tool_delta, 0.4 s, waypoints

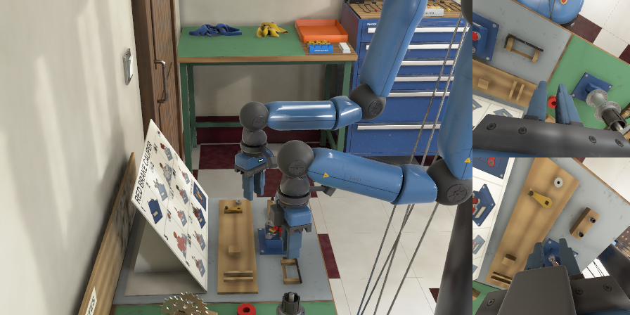R 41 778 1265, 0 100 -1, 74 0 68, 28. L 115 740 967, 0 100 0, 27 0 -96, 19. Base. Camera 881, 0 47 88, 100 1 0

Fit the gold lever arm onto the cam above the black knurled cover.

R546502509499500430500 L500500500 B500500500
